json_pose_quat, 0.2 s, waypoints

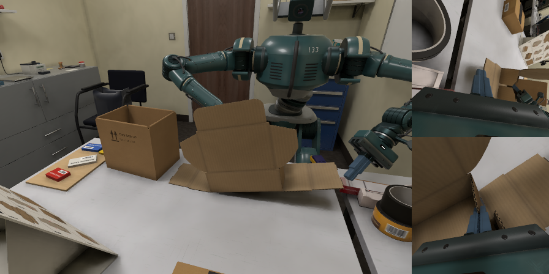R 489 -206 35, 64 1 -77, -27 -93 -24, 2. L 495 170 105, 53 -54 -65, -1 -77 64, 0. Base. Camera 1105 -47 478, -86 -28 -43, -30 95 -2
{"right": {"position": [0.489, -0.206, 0.035], "rotation": [0.067, -0.925, 0.172, -0.331], "gripper": 0.002}, "left": {"position": [0.495, 0.170, 0.105], "rotation": [0.326, 0.905, 0.089, 0.260], "gripper": 0.000}, "base": [0.000, 0.000, 0.000]}

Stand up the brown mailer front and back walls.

{"right": {"position": [0.490, -0.209, 0.025], "rotation": [0.099, -0.919, 0.183, -0.334], "gripper": 0.000}, "left": {"position": [0.496, 0.169, 0.103]}}
